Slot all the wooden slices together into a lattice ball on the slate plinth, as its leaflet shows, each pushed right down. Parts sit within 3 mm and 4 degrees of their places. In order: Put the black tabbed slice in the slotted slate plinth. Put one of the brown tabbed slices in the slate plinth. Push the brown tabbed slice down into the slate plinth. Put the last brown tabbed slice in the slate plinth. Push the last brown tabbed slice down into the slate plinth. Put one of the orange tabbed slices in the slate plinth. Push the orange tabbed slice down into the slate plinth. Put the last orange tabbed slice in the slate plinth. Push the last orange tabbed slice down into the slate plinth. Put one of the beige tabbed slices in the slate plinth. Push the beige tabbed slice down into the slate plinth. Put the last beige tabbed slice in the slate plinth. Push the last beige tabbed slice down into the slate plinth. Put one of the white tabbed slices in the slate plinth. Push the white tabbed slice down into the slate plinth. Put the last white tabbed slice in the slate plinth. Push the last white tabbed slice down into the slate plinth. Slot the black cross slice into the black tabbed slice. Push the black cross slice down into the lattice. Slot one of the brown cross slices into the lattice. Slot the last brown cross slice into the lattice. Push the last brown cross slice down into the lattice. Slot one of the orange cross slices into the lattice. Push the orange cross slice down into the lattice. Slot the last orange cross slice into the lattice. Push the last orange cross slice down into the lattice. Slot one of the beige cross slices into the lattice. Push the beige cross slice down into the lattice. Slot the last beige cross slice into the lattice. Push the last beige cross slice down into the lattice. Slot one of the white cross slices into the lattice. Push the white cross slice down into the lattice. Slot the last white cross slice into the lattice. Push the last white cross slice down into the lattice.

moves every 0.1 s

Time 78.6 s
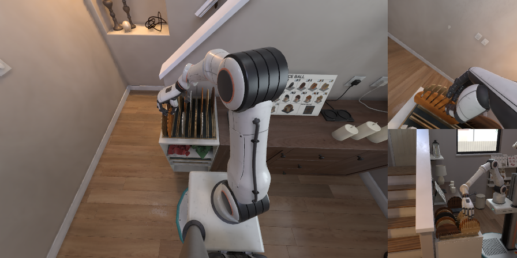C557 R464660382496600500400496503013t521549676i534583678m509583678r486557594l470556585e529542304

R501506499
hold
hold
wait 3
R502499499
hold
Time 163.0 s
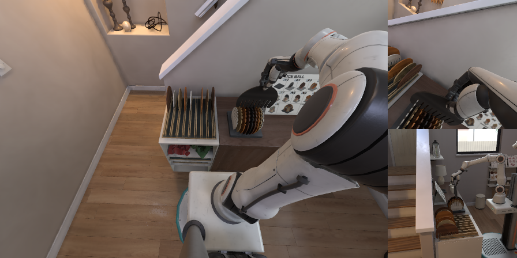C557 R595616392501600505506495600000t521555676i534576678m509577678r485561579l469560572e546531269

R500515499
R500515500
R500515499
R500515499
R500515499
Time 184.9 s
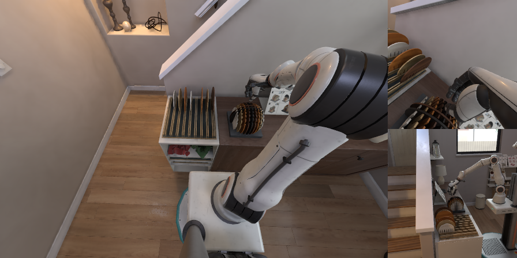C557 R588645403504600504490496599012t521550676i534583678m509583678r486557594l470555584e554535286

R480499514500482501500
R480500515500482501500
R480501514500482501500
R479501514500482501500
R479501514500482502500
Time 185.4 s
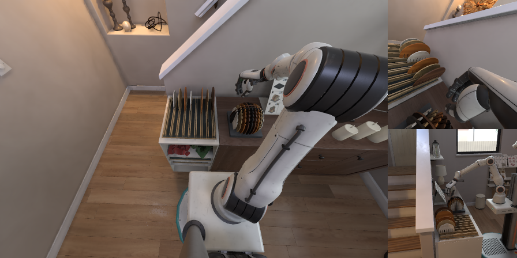C557 R576646411502600504457497590012t521550676i534583678m509583678r486557594l470555584e557538295

R480501514500482502500
R480501514500482501500
R479501514500482501500
R480501513500482501500
R480501514500483501500
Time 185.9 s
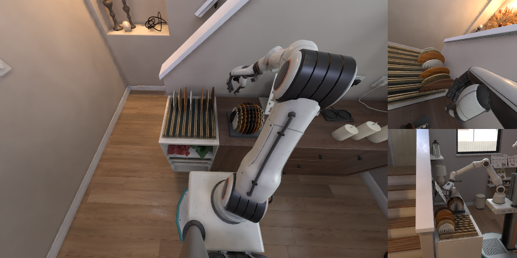C557 R565647419500600503429497570012t521550676i534583678m509583678r486557594l470555584e560545307

R480500514500483502500
R480500514500482502500
R480501514500482501500
R480501514500483501500
R479502514500483501500
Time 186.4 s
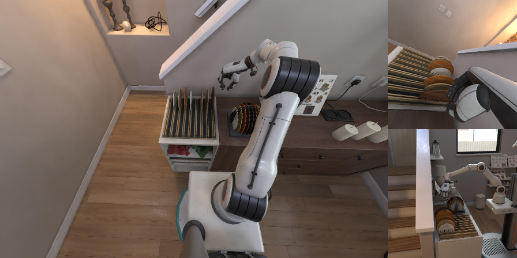C557 R554647428497600502409496542012t521550676i534583678m509583678r486557594l470555584e560555320

R479503514500482501500
R479505514500482501500
R478506515499483501500
R477509516499483500500
R477510515500484500500
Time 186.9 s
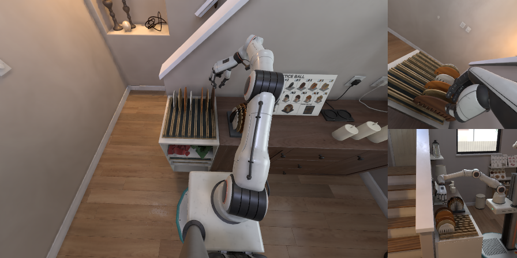C557 R542651436496600500400496509012t521550676i534583678m509583678r486557594l470555584e558573336

R486507508500490501500
hold
hold
hold
R501506500
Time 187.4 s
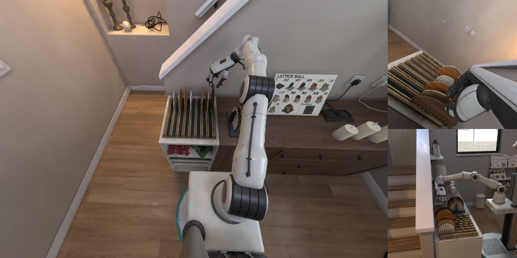C557 R539652438495600500400495503012t521550676i534583678m509583678r486557594l470555584e557581341

R501513500
R501517499
R501515499
R501515499
R501514499
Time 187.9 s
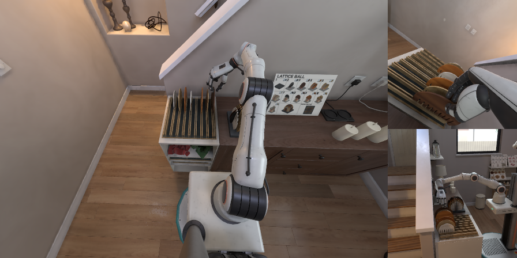C557 R540662438495600499400495503012t521550676i534583678m509583678r486557594l470555584e558583342

R500508499
R500502499
R500499499
hold
Rt500502500i499497500m500497500
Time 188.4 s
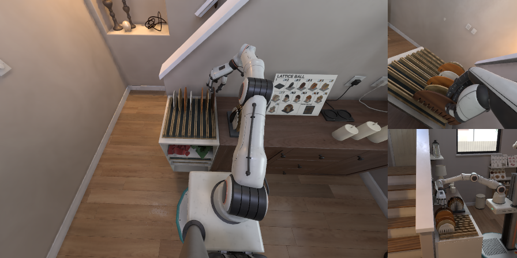C557 R540663438495600500400495503012t521550676i534583678m509583678r486557594l470555584e558584342

Rt500504500i499495500m500495500
Rt500504500i500494500m500495500
Rt500504500i500494500m500495500
Rt500504500i500494500m500495500
Rt500501500i500498500m500499500
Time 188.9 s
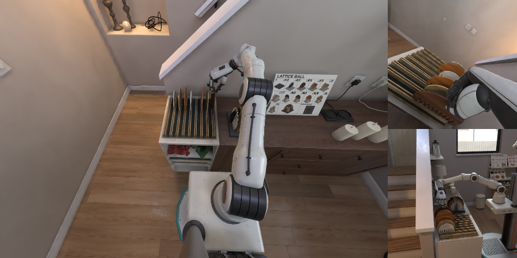C557 R540663438495600500400495503002t522553677i534577679m509577678r486557594l470555584e558584342

Rt500506498i499497498m500499498r500501499l500500499
Rt501511496i498495497m500497497r500500496l500500497
R500498499t501514495i498493497m499494497l501501496
R500489499r500500496l501501496
R500479499r500500496l501501496
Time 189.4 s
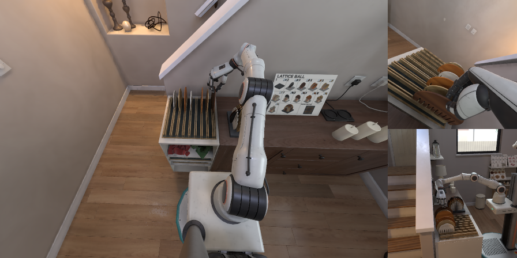C557 R540660438495600500400495503000t521555676i534576678m508577677r486557589l470556580e558584342

R500469498r500501496
R502465497r500501496l500501497
R509463491500506500500r500501496l500501497
R516464484500513500500
R521466478500517500500r500501496l500501497
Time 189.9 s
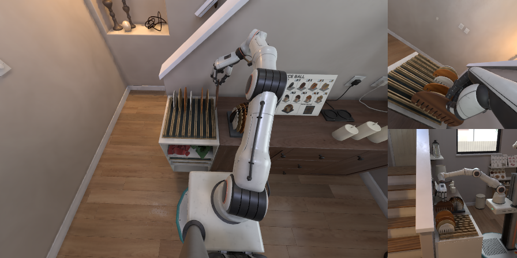C557 R545642434496600501401496516000t521555676i534576678m508577678r486558583l470558575e559571335

R522471477500518500500
R522474477500518500500
R522474477499518500500r499502498l500501499
R522475477499518500500
R522475478500518500500
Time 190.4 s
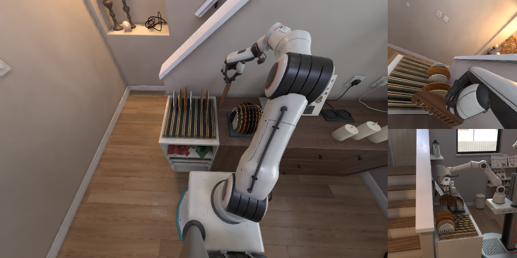C557 R557628422495600502413495550000t521555676i534576678m508577678r486560580l469559573e559550314

R522475477500519499500
R523475476500519499500
R522478477500518499500
R522482477499518500500
R522486477499519500500
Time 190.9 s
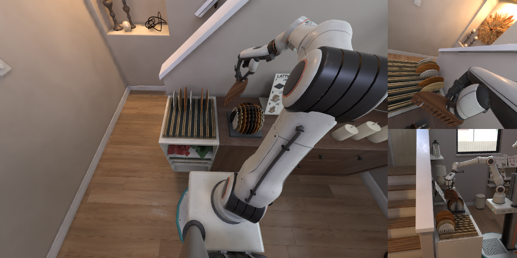C557 R569617410496600503437495578000t521555676i534576678m508577678r485560580l469559573e556538294

R522488477500518499500
R522491476500518499500
R522494477499518499500
R522497477499518499500
R522498477499518499500
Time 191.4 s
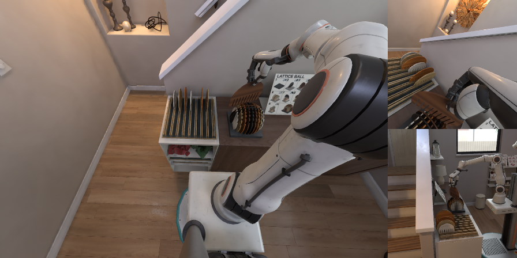C557 R582615398498600504469495595000t521555676i534576678m508577678r485560580l469559573e551533278

R522498477500518499500
R522498478500519499500
R522499477499519499500
R521499478499517499500
R513499486499511499500
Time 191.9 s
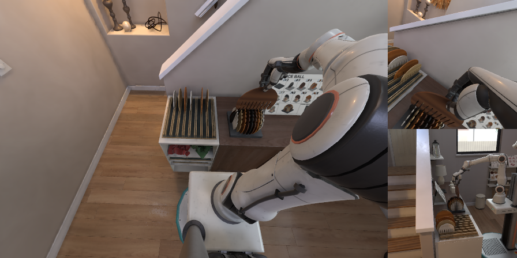C557 R594614386499600505502495600000t521555676i534576678m508577678r485560580l469559573e545531266

hold
R500500500
hold
hold
hold
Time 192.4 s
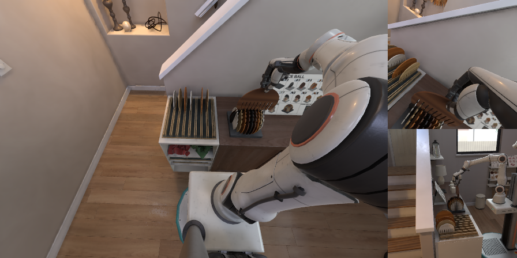C557 R594614386500600504503496600000t521555676i534576678m508577678r485560580l469559573e544531265

R500505500501500499500
R500510501502501498500
R500514500502501499500
R500514499
R500515499
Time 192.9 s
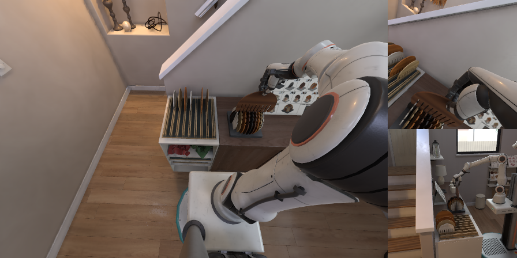C557 R594621386501600506504494600000t521555676i534576678m508577678r485560580l469559573e544531265

R500515500
R500515500
R500515499
R500514499
R499513499
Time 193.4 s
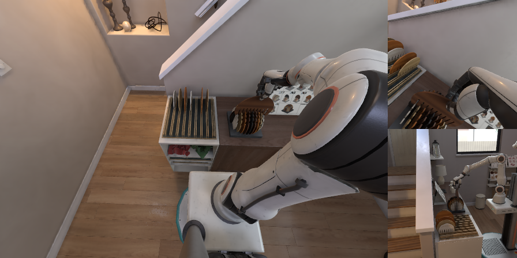C557 R594630386501600506504494600000t521555676i534576678m508577678r485560580l469559573e546531268

R499508499
hold
R500499499
hold
R500500499
R500506499
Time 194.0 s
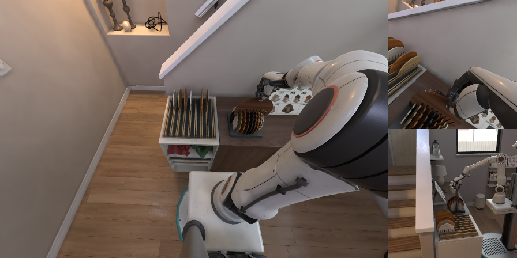C557 R594631386501600506504494600000t521555676i534576678m508577678r485560580l469559573e546531268

R499513499
R499519499
R500522499
R500523500
R500523500
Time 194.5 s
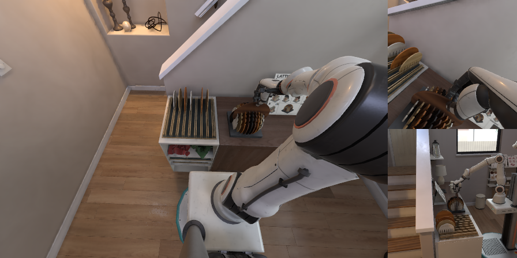C557 R594640386501600506504494600000t521555676i534576678m508577678r485560580l469559573e549532272

R500523499
R500521499501500500500
R500517499
R500512499
R500506499
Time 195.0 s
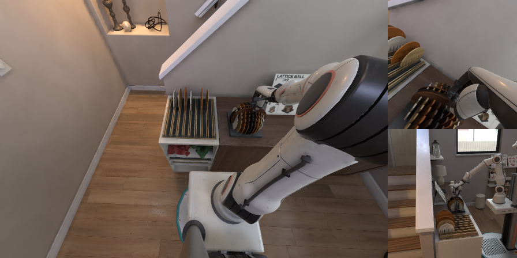C557 R594653386501600506504494600000t521555676i534576678m508577678r485560580l469559573e552533277

hold
hold
R499499499t501509497i499494498m500496498r500501499
Rt500503499i500498499m500499499
Rt500499500i500501500m500501500r500499500
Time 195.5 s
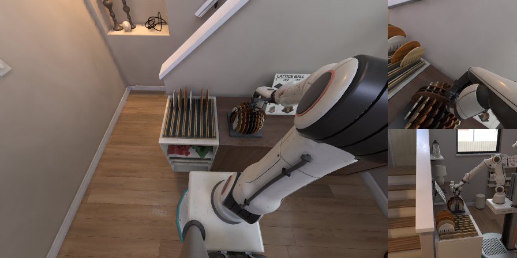C557 R594653386501600507504493600001t521554676i534577678m508577678r486560579l469559572e552533277

R500499500t500499500i500502500r500499500
Rt500498500i500502500m500502500
Rt500498500i500502500m500503500
Rt500497500i500506500m500505500r500499502l501498503
R500500499i500505500r500499505l501497504
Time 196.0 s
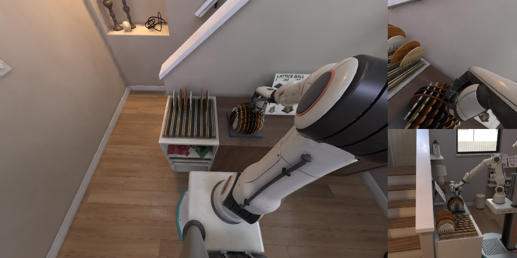C557 R594653386501600507504493600009t521551676i534582678m508582678r486559581l469558574e552533277

Rr500498511l501497508
Rl500500505
Rt500499500l500499503
Rr500500503l500500502
Rr500500503l501500502
Rl501500502
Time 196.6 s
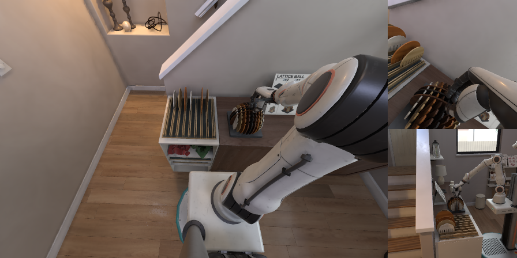C557 R594653386501600507504493600013t521549676i534584678m508583678r486557593l469556582e552533278

Rl501500502
R500499498l500500502
R500499494499500501500l500500502
R500499490
R500499488499499500500
R500500489498499500500
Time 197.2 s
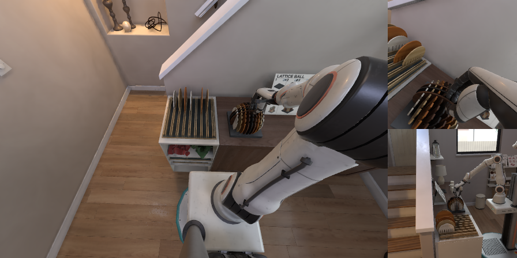C557 R594653383500600506504494600013t521549676i534584678m508583678r486557594l469556585e551532276

R500503494
R500505497
R500504499
hold
hold
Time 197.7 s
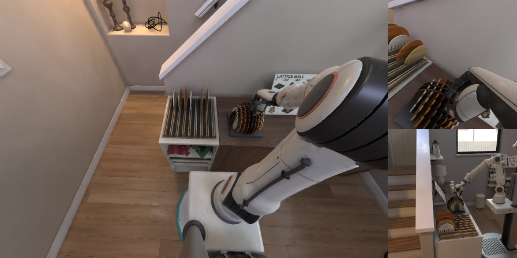C557 R594654381500600505503495600012t521549676i534583678m508583678r486557594l469556585e551532276

R495485501500498500500
R488470505500496500500
R474475514500490500500
R460491522499484500500
R454501526499482500500
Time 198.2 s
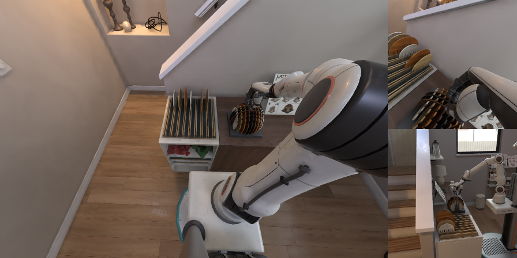C557 R583646387500600504488496599013t521549676i534584678m508583678r486557594l469556585e549532274

R454501526500482500500
R453502526501482501500
R452502526501482502500
R452502526501481502500
R453501526501482501500
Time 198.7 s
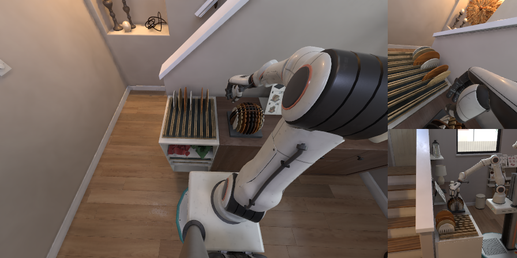C557 R558647401499600503455497589013t521549676i534584678m508583678r486557594l469556585e550534286

R452501526501482501500
R453502525501482502500
R453502525501482502500
R454502525501482502500
R453501525501482502500
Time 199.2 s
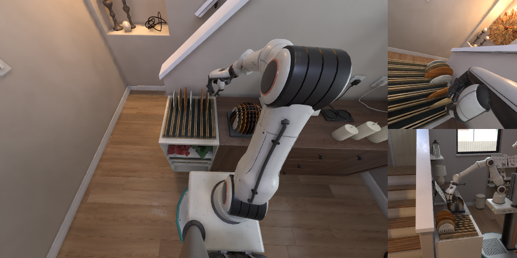C557 R532648415498600502428497569013t521549676i534584678m508583678r486557594l469556585e548541303

R453502525501482501500
R453502525501482501500
R452502526501482502500
R454502525501482502500
R455502524501482501500
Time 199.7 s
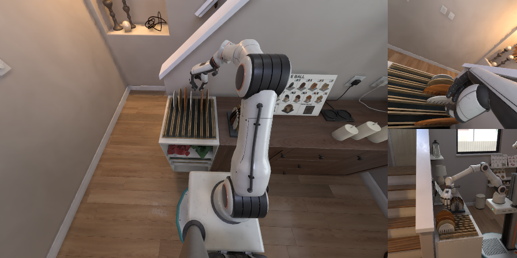C557 R506650429497600500408497540013t521549676i534584678m508583678r486557594l469556585e542554322

R458504523501482501500
R464507519501482502500
R471509516501483502500
R477510513501484501500
R485507508501489501500
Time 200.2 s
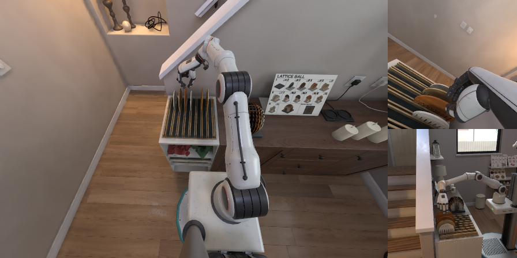C557 R488653439497600500400497507013t521549676i534584678m508583678r486557594l469556585e535579341

R494503502
hold
hold
R501500499
hold
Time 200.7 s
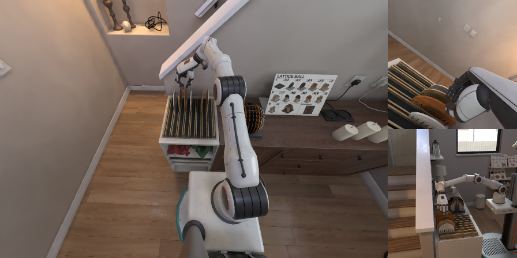C557 R486655440496600500400496503013t521549676i534584678m508583678r486557594l469556585e534582342

hold
R502499499
hold
hold
R501499498
hold
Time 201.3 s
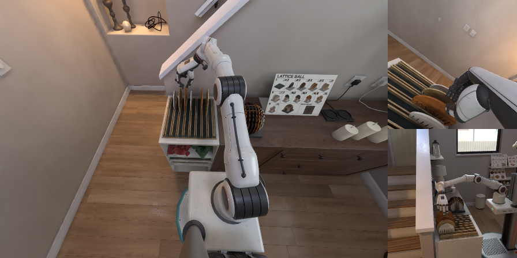C557 R486655440496600500400496504013t521549676i534584678m508583678r486557594l469556585e534582342

R501500498
R502506498
R502511498
R502514498
R501514498
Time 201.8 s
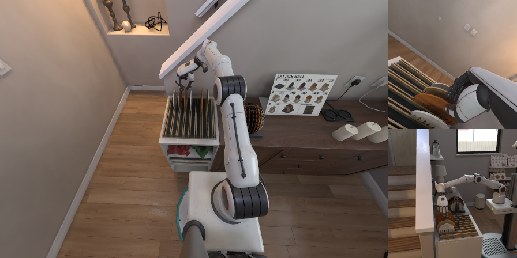C557 R486659440496600500400496504013t521549676i534584678m508583678r486557594l469556585e534582342

R501514498
R501513498
R501507499
hold
hold
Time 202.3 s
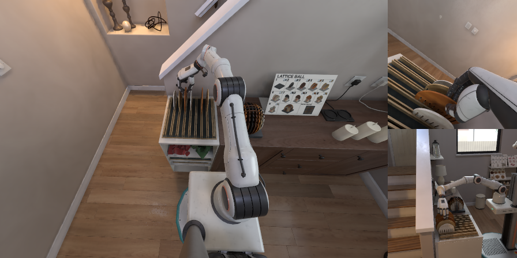C557 R486665439496600500400496504013t521549676i534584678m508583678r486557594l469556585e534583343

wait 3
R501498499
hold
hold
Ri500499500
Rt500504500i500495500m501496500
hold
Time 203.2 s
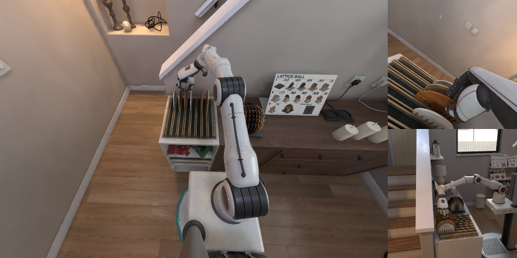C557 R486665440496600500400496504012t521549676i534583678m508583678r486557594l469556585e534583343

Ri500494500m500496500
Rt500504500i500494500m500495500
Ri500494499m500495500
Rt500499500i499499499m500495500
Rt501504499i499497499m500500499r500500499
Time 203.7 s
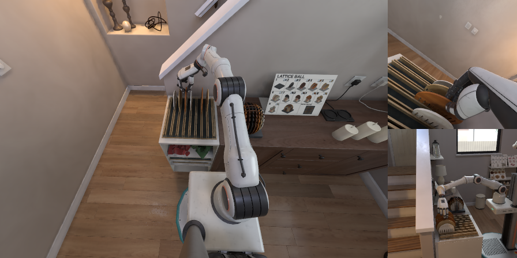C557 R486664440496600500400496504002t521553677i534576678m509576678r486557594l469556585e534583343

Rt501510497i498495498m499498498r500500496l501500497
Rt502515495i498493498m499496497l501501496
Rr500500496
R501492498i499492497m500494497r500500496l501501496
R501483498t501513496r500500496
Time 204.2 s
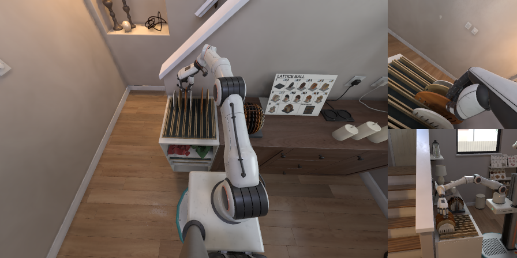C557 R486664439496600500400496504000t521555676i534576678m509576677r486557589l470557580e534583342

R501474499r500501496l501501497
R501469499r500501496l500501497
R501460499
R500452498i498493498r500501496l500501497
R503447497500501500500
